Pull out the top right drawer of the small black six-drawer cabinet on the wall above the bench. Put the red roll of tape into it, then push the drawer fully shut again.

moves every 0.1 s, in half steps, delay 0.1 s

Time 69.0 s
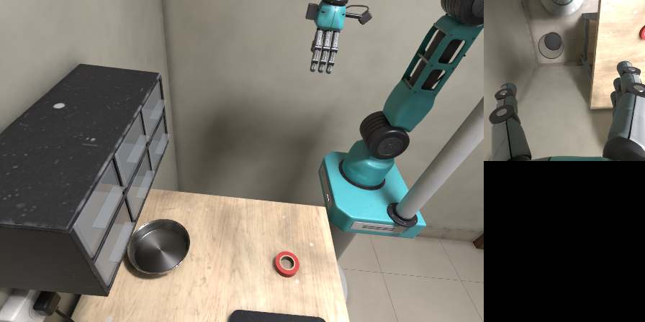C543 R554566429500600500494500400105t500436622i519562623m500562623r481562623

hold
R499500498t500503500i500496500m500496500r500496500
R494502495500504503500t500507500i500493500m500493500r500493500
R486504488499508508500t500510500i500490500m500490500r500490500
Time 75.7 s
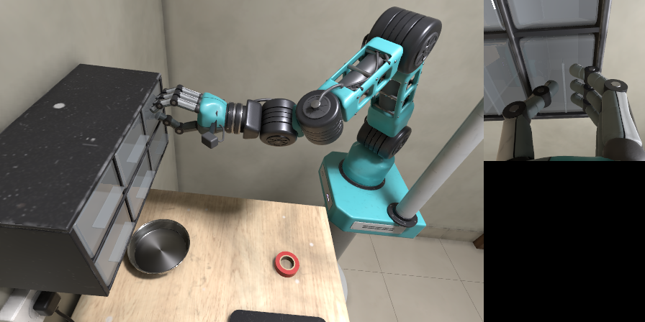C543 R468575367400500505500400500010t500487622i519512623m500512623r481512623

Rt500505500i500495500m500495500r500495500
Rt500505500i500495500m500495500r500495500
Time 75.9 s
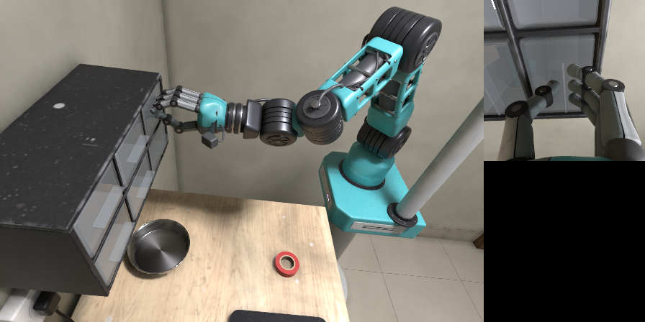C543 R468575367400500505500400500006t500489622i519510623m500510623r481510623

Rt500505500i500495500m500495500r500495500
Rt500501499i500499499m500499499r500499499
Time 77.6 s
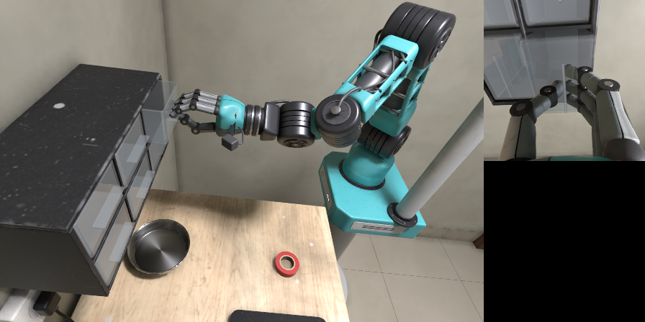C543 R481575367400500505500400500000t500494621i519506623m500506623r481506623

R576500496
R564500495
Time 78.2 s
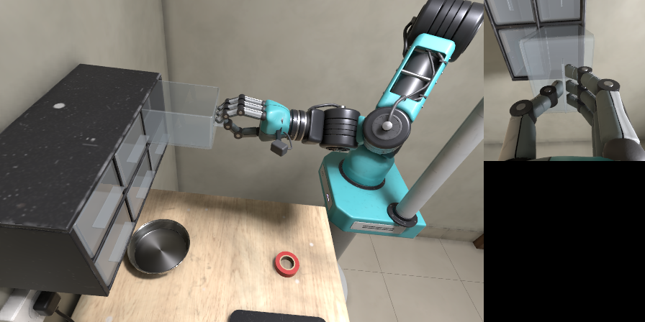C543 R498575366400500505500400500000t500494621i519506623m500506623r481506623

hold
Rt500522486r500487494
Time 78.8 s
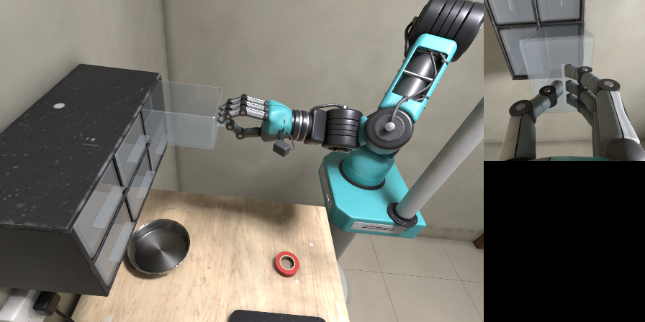C543 R499575366400500506500400500000t500492621i519507623m500507623r481507623

Rt500500499i500501499m500501499r500501499
Rt500499499i500502499m500502499r500501499
Rt500495500i500506500m500506500r500506500
R502500499t500490500i500509500m500509500r500509500
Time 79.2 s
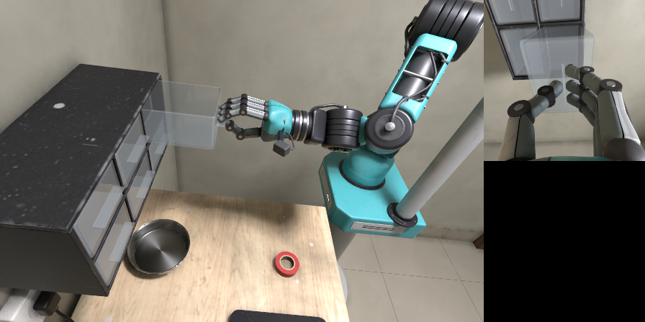C543 R499575366400500506500400500002t500491621i519508623m500508623r481508623

R507500500t500488501i500511501m500511501r500511501
R516502498502500499500i500508500
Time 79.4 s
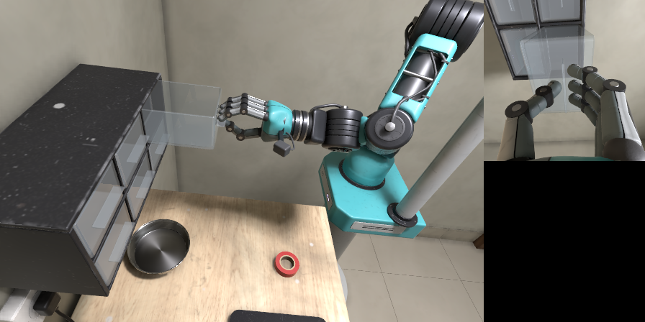C543 R499575366400500505500400500009t500488621i519512623m500512623r481512623

R526508495502498496500m500505500r500505500
R531516492503498490500i500502500
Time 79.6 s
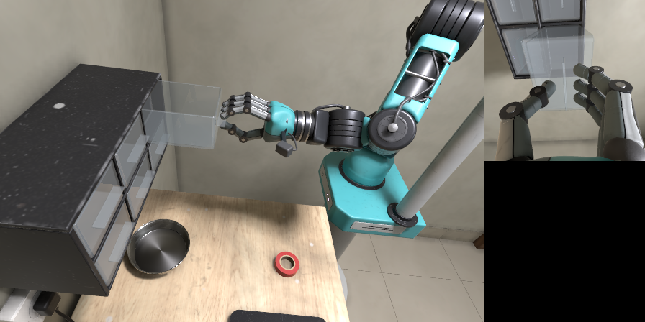C543 R501575365400501505499400500023t500480622i519519623m500519623r481518623

R534530485507496482500
R535544480509492476500
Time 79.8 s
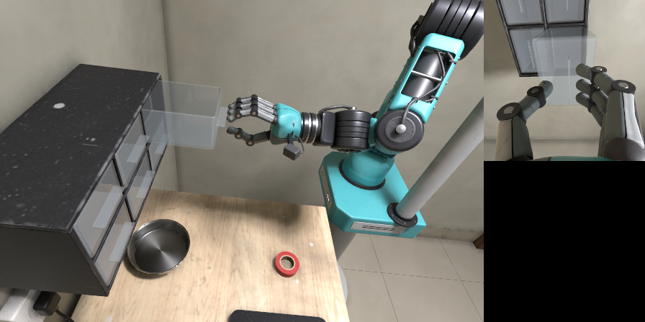C543 R505578364400505504495400498026t500479622i519520623m500520623r481520623

R531556475511490472500
R527562473514488468500
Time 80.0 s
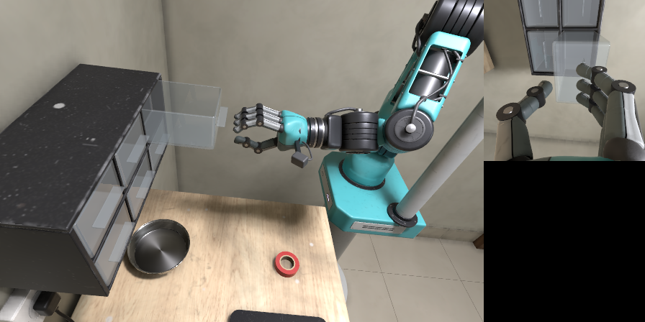C543 R508583362401515501485401494026t500479622i519520623m500520623r481520623

R526564471514488465500
R527562473514488465500
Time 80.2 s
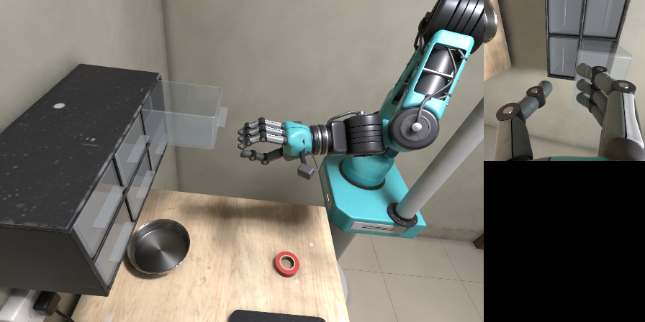C543 R511589359403524499477403489027t500478622i519520623m500520623r481520623

R527562473514486465500
R525560474512486466500
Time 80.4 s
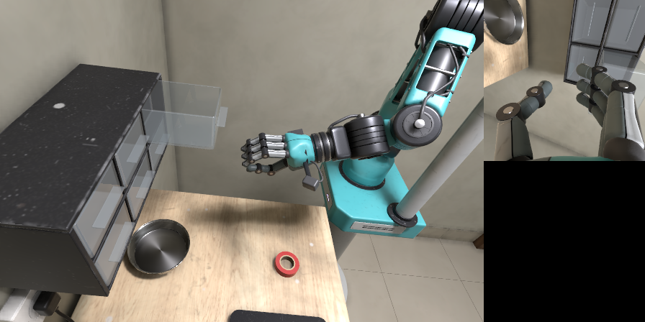C543 R514598355408539495462409481027t500478622i519520623m500520623r481520623

R525560474512486466500
R525562474514486465500
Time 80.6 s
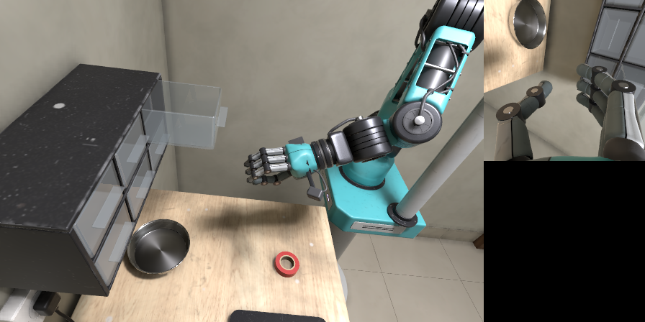C543 R517603353413548493455414476027t500478622i519520623m500520623r481520623

R527560475514484465500
R527558475512484466500
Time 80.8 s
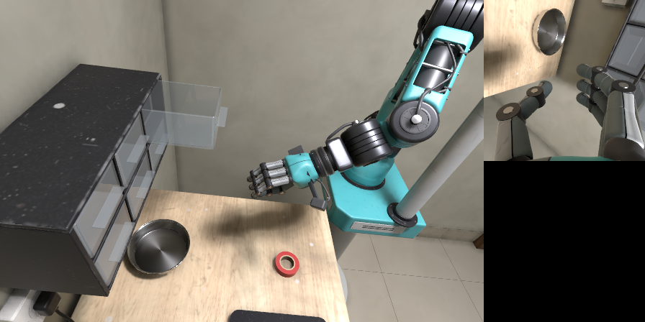C543 R520612349422562491443424467027t500478622i519520623m500520623r481520623

R527558475512484466500
R527560475512484466500
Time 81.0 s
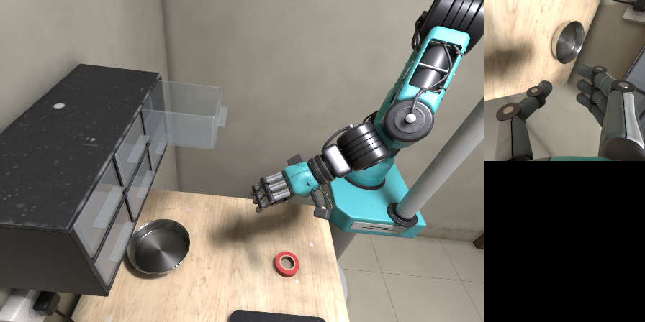C543 R523618347431572490436434460027t500478622i519520623m500520623r481520623

R526558478512484466500
R526558478512484466500
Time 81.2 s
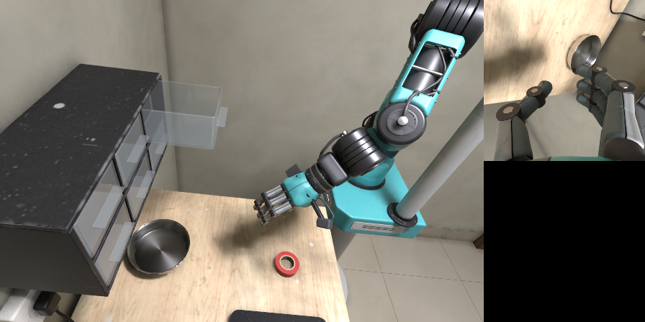C543 R527625344441580490431444453027t500478622i519520623m500520623r481520623

R526558478511484467500
R526558478511484467500
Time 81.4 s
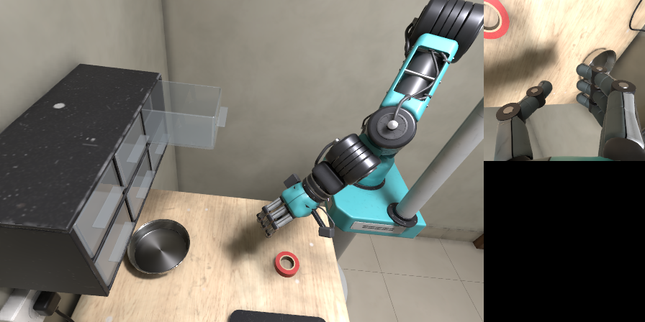C543 R529630342450586491429453448027t500478622i519520623m500520623r481520623

R526556481511482467500
R526558481512482466500
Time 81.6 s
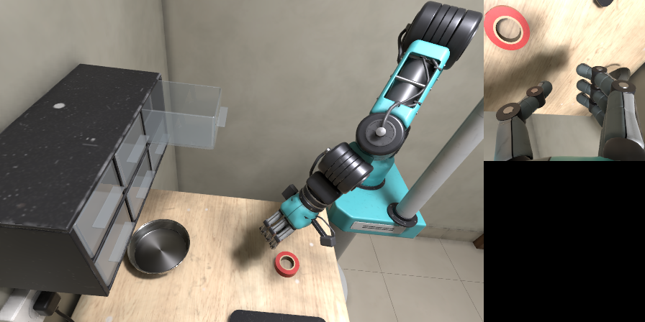C543 R533638339464593492427467440027t500478622i519520623m500520623r481520623

R527556480511482467500
R527556483511482467500
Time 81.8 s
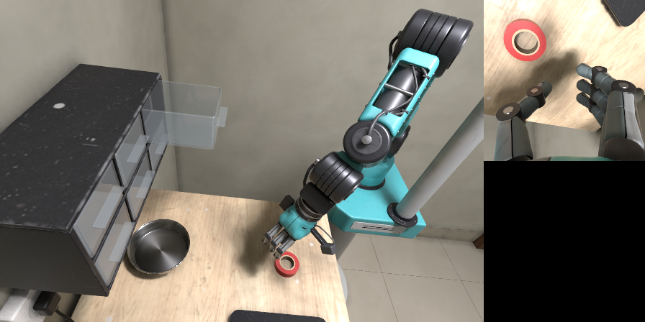C543 R536644337477597495428479434027t500478622i519520623m500520623r481520623

R524550485509484471500
R519540489507486475500
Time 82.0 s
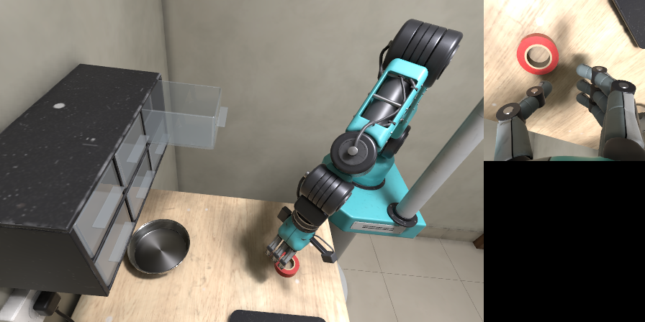C543 R538649336486599497430488430027t500478622i519520623m500520623r481520623

R512526493505492484500
R506516495503496490500
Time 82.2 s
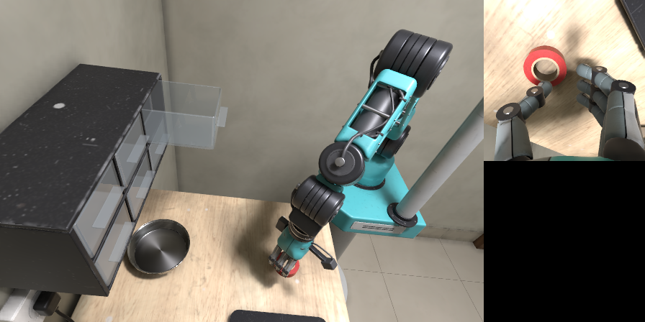C543 R541654335497600499433498425027t500478622i519520623m500520623r481520623

R505508496
R502502499499498498500
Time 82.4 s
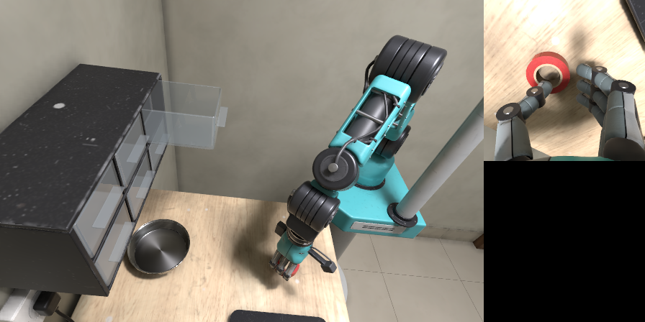C543 R542655334499600500434500425027t500478622i519520623m500520623r481520623

hold
R500500500500500500500
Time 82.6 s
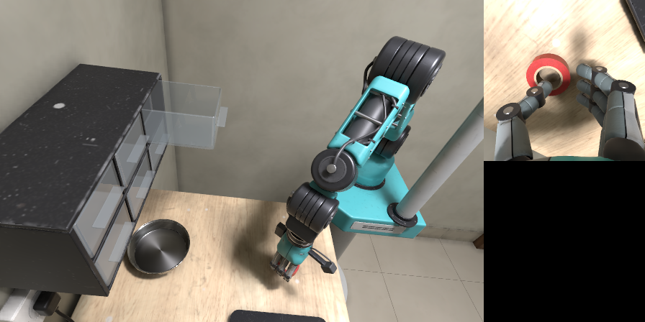C543 R542656334500600500435500424027t500478622i519520623m500520623r481520623

R500502500
R497506502
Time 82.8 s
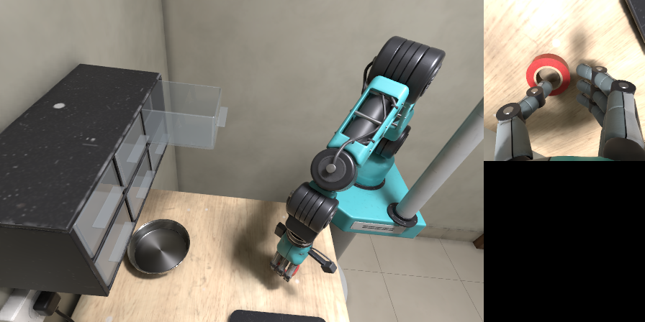C543 R542656334500600500435500424027t500478622i519520623m500520623r481520623

R495510504500502500500
R495520504
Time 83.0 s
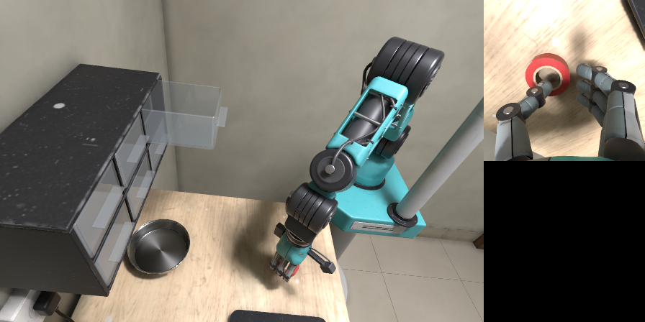C543 R541657334500600500434500425027t500478622i519520623m500520623r481520623

R494528502500502500500
R494530502
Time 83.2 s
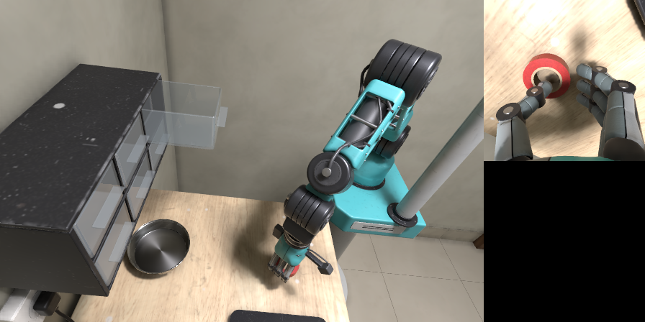C543 R541660335500600500434500425027t500478622i519520623m500520623r481520623

R497528502
R500522500
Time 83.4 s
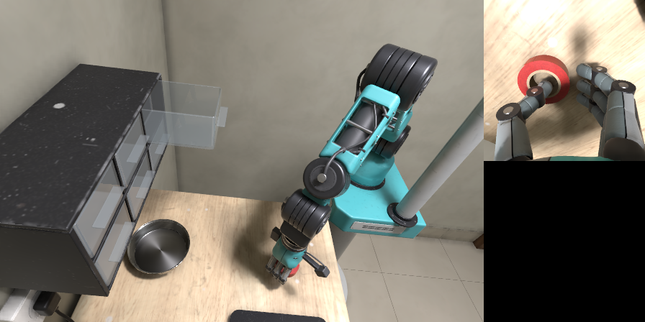C543 R540663335500600500434500425027t500478622i519520623m500520623r481520623

R500514500
hold
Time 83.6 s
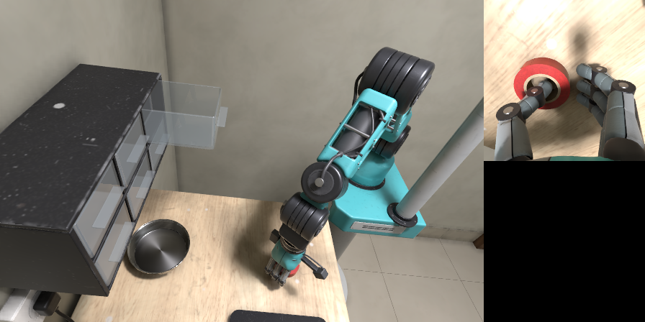C543 R540664335500600500434500425027t500478622i519520623m500520623r481520623

hold
hold
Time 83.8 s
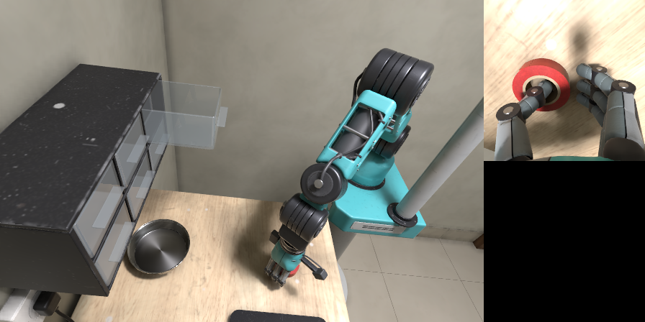C543 R540665335500600500434500425026t500479622i519520623m500520623r481520623

Rt500504500i500497500m500497500r500497500
Rt500505500i500495500m500495500r500495500
Rt500505500i500495500
Rt500505500i500495500m500495500r500495500
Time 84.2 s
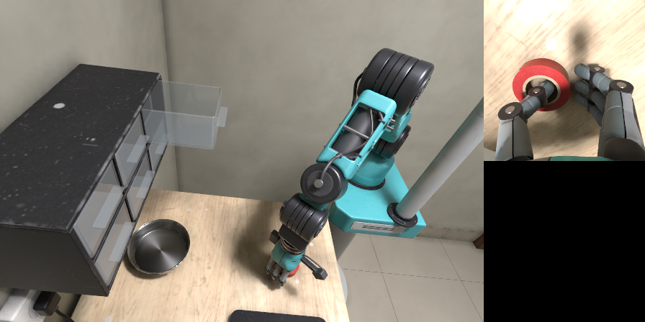C543 R540665335500600500434500425019t500482622i519516623m500517623r481516623

Rt500505500i500495500m500495500r500495500
Rt500505500i500495500m500495500r500495500
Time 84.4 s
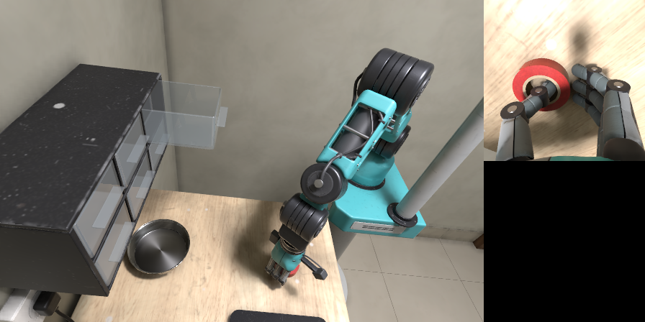C543 R540665335500600500434500425014t500485622i519514623m500514623r481514623

Rt500505500i500495500m500495500r500495500
Rt500503500i500495500m500495500r500495500
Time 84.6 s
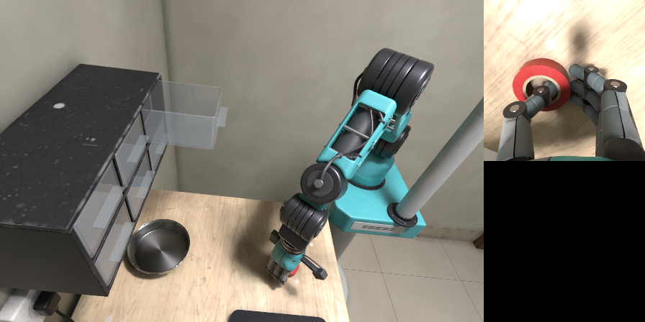C543 R540665335500600500434500425011t500486622i519511623m500512623r481511623

Rt500500499i500495500m500500499r500495500
Rt500500499i500495500m500500499r500495500
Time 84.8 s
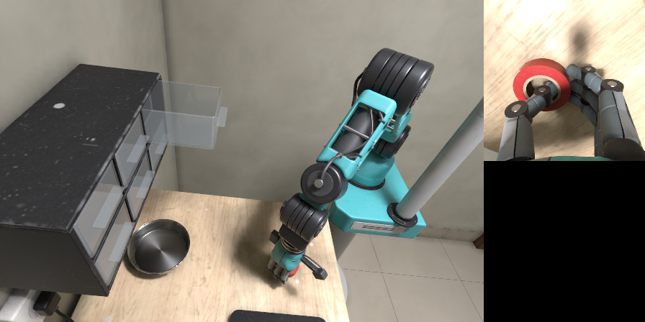C543 R540665335500600500434500425010t500487622i519509623m500512624r481509623

Ri500495500r500495500
Rt500503499i500499499m500498499r500500499
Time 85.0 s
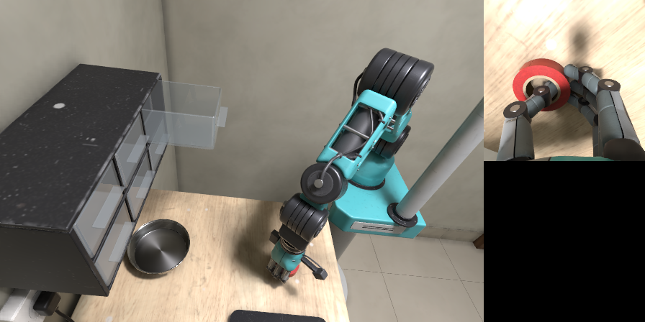C543 R540665335500600500434500425011t500486622i519507624m500513623r481507623

Rt500507498i500499499m500496499r500499499
Rt500511496i500498498m500495499r500498498
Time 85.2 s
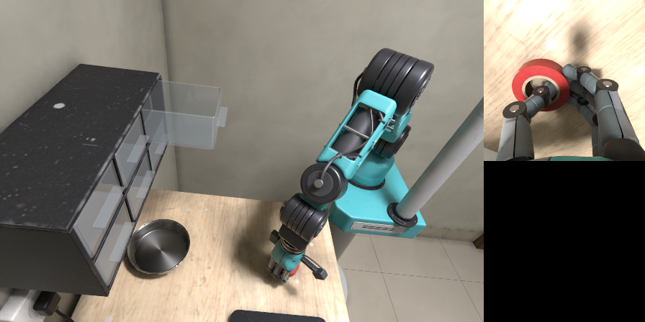C543 R540665335500600500434500425011t500486622i519506623m500512623r481506623

R500496500i500497498m500495499r500496498
R500490500i500496498
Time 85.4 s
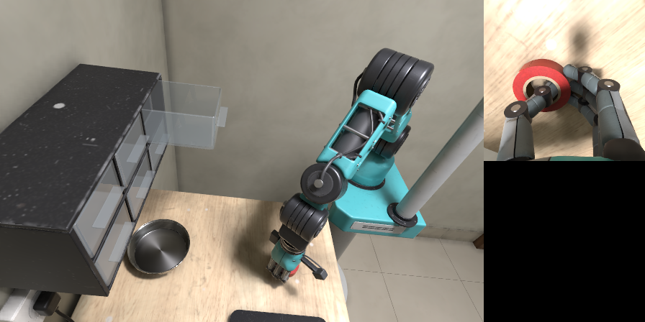C543 R540665335500600500434500425009t500488621i519506623m500512623r481507623

R497474502501502502500m500494498
R491456504500506503500t500508497
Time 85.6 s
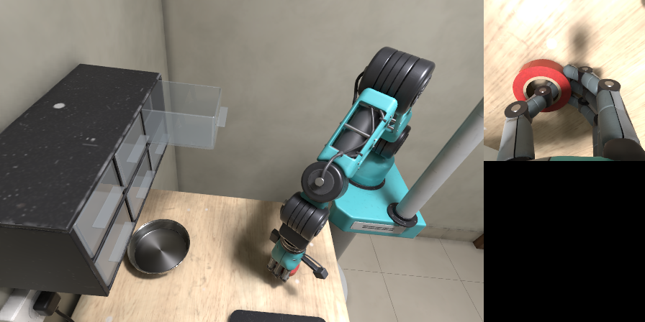C543 R540662335500600500433500426009t500488621i519506623m500512623r481507623

R482434506498510507500
R475416511496514508500
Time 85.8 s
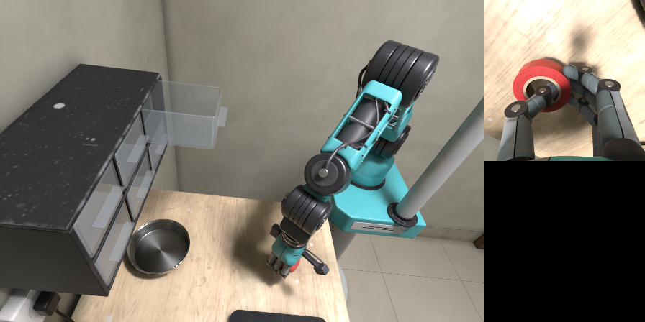C543 R538655336497600499431498428009t500488621i519506623m500512623r481507623

R471404514495516511500
R466400518494520512500
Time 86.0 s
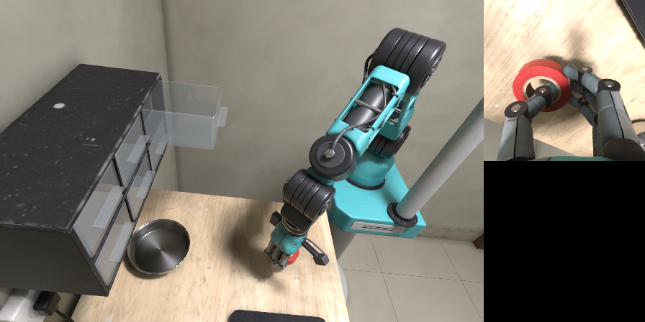C543 R535645337493600498426494433009t500488621i519506623m500512623r481507623

R464398519492522513500
R465396520491520514500
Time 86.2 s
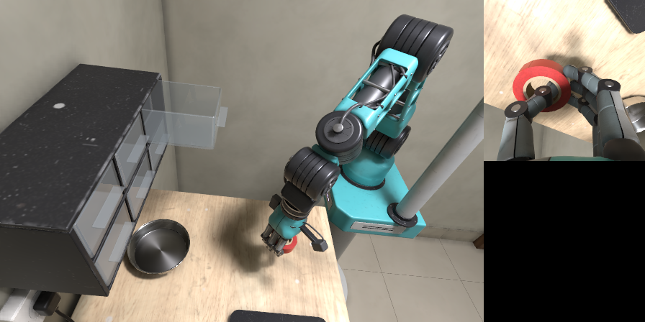C543 R531634339488599495422488439009t500488621i519506623m500512623r481507623

R467396522491520514500
R468396521491522514500
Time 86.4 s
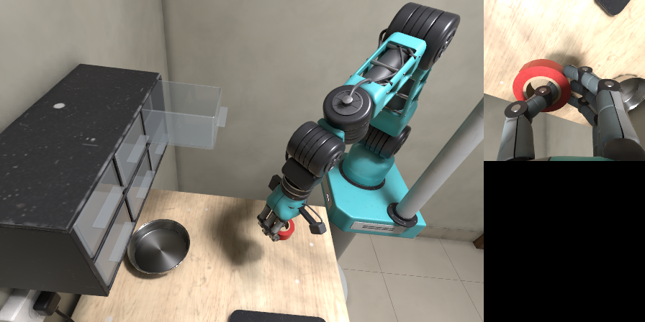C543 R528625341484598493419483444009t500488621i519506623m500512623r481507623

R468396524491522514500
R469396523489520513500
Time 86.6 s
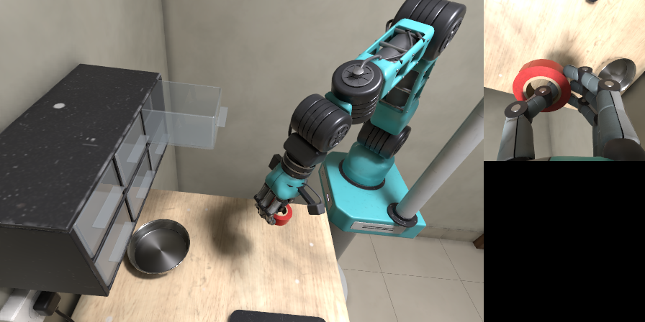C543 R525613343478597491416476452009t500488621i519506623m500512623r481507623

R471398524488520514500
R469396525488520514500
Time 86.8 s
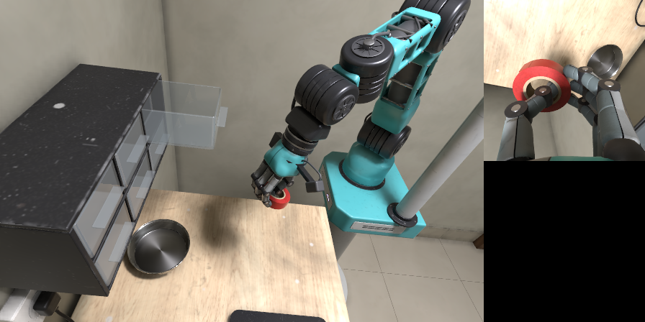C543 R521599347471595488413469462009t500488621i519506623m500512623r481507623

R467398526488520514500
R467398526485520513500
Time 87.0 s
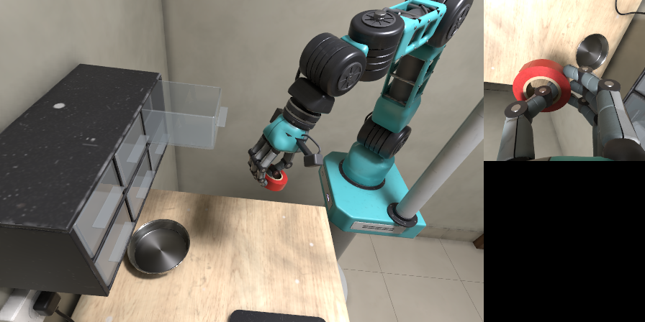C543 R518590349467593486412464468009t500488621i519506623m500512623r481507623

R465400530485518513500
R461402531487518512500i500497499m500493498
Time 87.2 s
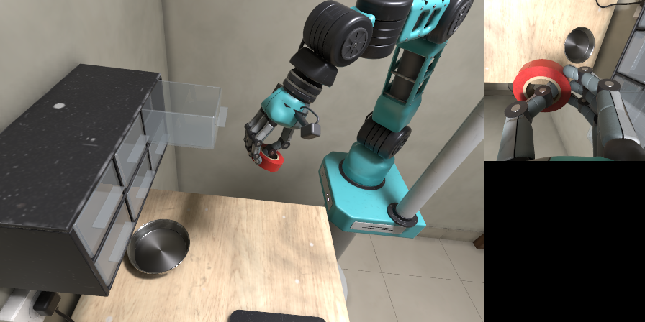C543 R514579352461591484412458477009t500488621i519506623m500512623r481506623

R453408530487520512500
R444414531485520513500
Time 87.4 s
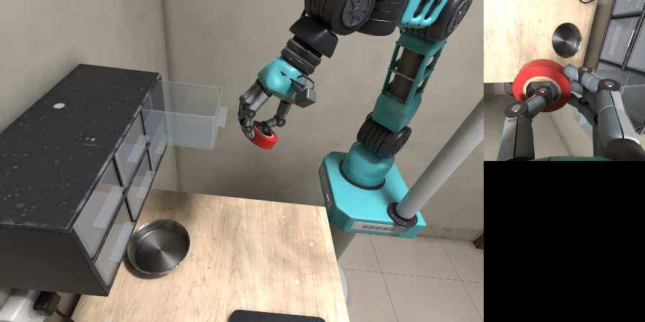C543 R510569355456588482413453485008t500488621i519506623m500512623r481506623

R433422534487518512500
R425432533488518511500
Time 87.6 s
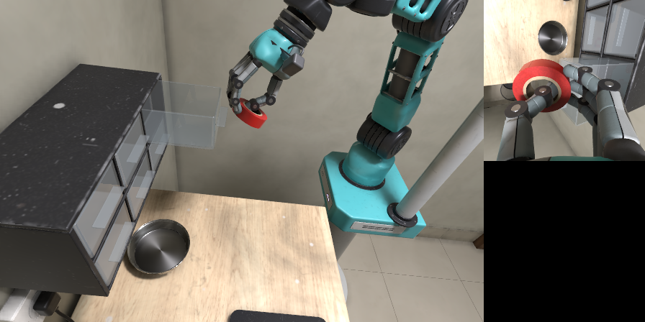C543 R503559359450585480414448494008t500488621i519506623m500511623r481506623

R417454529489518508500
R414478528491518504500
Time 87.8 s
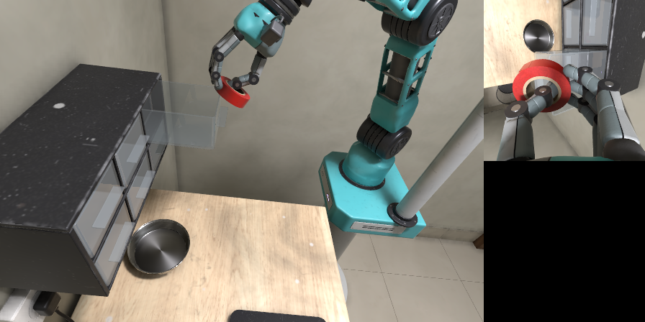C543 R492552363445581480417445505008t500488621i519506623m500511623r481506623

R421504524493516500500
R436524517495514496500
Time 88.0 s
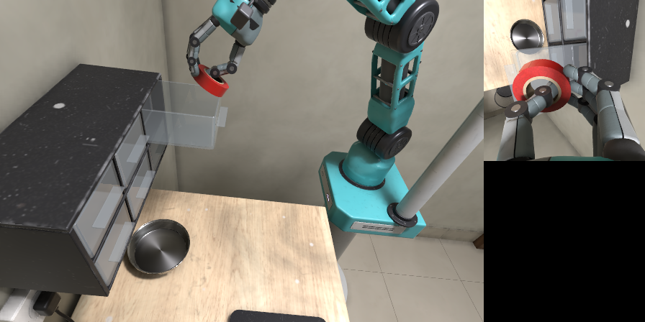C543 R485551365444581481417445510008t500488621i519506623m500511623r481506623

R457532512498512494500
R476528505501508494500
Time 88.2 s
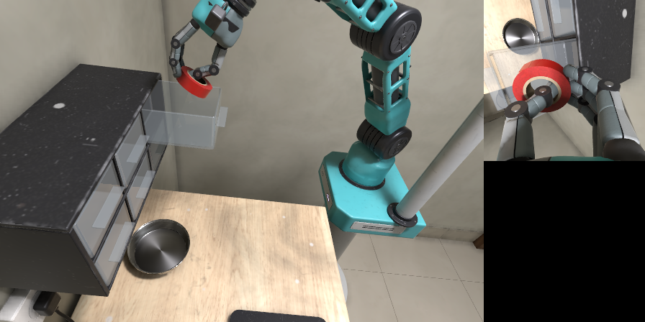C543 R478555367445582483416448516008t500488621i519506623m500511623r481506623

R490518500
Rm500493497r500497499
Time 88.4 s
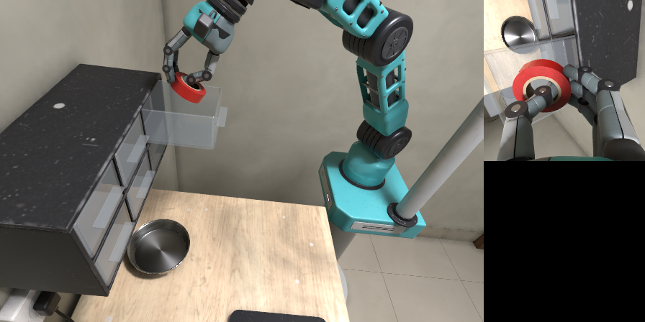C543 R477557367446583484416449517008t500488621i519506623m500511623r481506623

hold
hold
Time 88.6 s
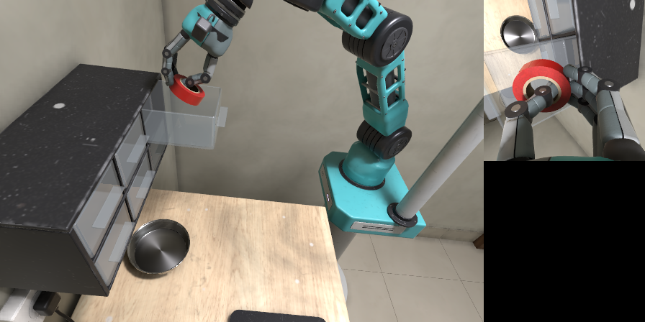C543 R477558367446583484416448517008t500488621i519506623m500511623r481507623

R498508501500500497500
R497518502501500494500
